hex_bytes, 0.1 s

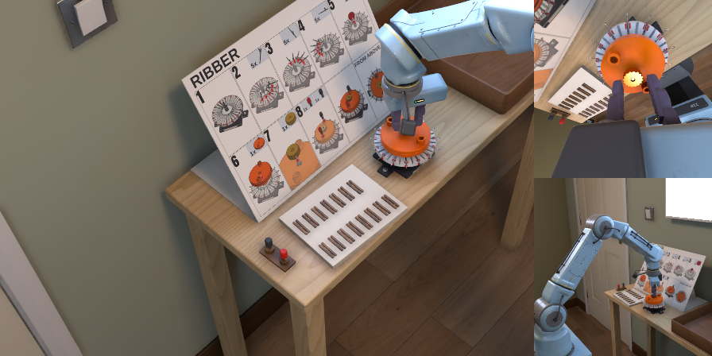R 155 1031 977, 0 100 1, 98 0 22, 31. Camera 1887, -6 77 64, 100 8 0

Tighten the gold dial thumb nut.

7DC80B804812800523930
